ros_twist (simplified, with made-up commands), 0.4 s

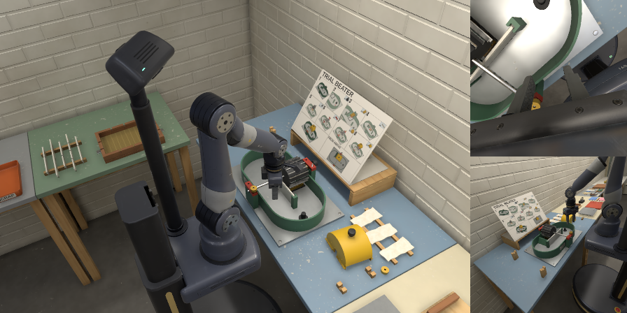R 311 80 160, 0 1 -100, -44 -90 -1, 46. Base. Camera -169 -756 1212, 28 69 -67, 90 -44 -7

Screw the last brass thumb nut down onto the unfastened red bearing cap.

twist: {linear: {x: 0.133, y: -0.246, z: 0.007}, angular: {x: 0.00, y: 0.02, z: 0.45}}
gripper: {position: 0.048}
cmd_vel: {linear: {x: 0.000, y: 0.000}, angular: {z: 0.000}}
